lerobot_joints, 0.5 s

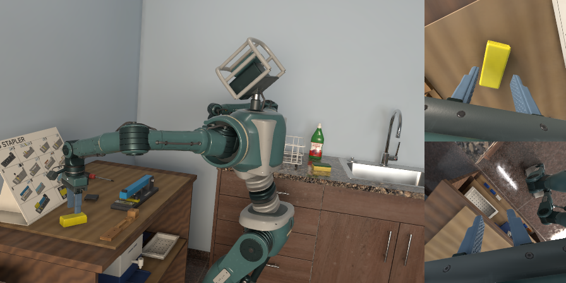R joints 126 72 -121 125 -79 86 -25, 356 -300 179, 1 1 -100, -97 26 0, 37. L joints 100 64 -118 79 -81 73 -98, 486 458 67, 1 -1 -100, 94 -34 1, 51. Torso joints 387. Base. Camera -475 1333 577, 44 -88 -19, -88 -46 9
{"right_j1.pos": 126.0, "right_j2.pos": 72.0, "right_j3.pos": -120.9, "right_j4.pos": 125.2, "right_j5.pos": -79.3, "right_j6.pos": 86.4, "right_j7.pos": -25.2, "right_grip.pos": 34, "left_j1.pos": 100.4, "left_j2.pos": 64.5, "left_j3.pos": -117.7, "left_j4.pos": 78.8, "left_j5.pos": -81.1, "left_j6.pos": 72.7, "left_j7.pos": -98.2, "left_grip.pos": 47, "t1.pos": 386.9, "forward.pos": 0.0, "left.pos": 0.0, "turn_left.pos": 0.0}

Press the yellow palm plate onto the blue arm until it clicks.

{"right_j1.pos": 126.0, "right_j2.pos": 72.0, "right_j3.pos": -120.9, "right_j4.pos": 125.3, "right_j5.pos": -79.3, "right_j6.pos": 86.4, "right_j7.pos": -25.2, "right_grip.pos": 34, "left_j1.pos": 97.6, "left_j2.pos": 64.6, "left_j3.pos": -117.8, "left_j4.pos": 78.1, "left_j5.pos": -81.4, "left_j6.pos": 69.3, "left_j7.pos": -98.9, "left_grip.pos": 47, "t1.pos": 386.9, "forward.pos": 0.2, "left.pos": -0.2, "turn_left.pos": 0.0}
